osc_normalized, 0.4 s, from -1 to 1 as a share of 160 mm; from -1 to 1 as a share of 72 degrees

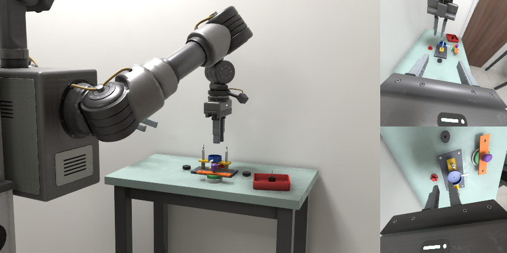R 598 -261 102, 0 0 -100, -100 -9 0, 23. L 540 -36 133, 11 -96 -26, -99 -11 0, 70. Base. Camera -719 -887 379, 86 48 -16, 48 -87 1

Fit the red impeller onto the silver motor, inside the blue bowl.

[0.192, 0.021, -0.297, 0.000, 0.000, 0.000, 0.59, 0.000, 0.000, 0.000, 0.000, 0.000, 0.000, -0.27, 0.000, 0.000, 0.000]
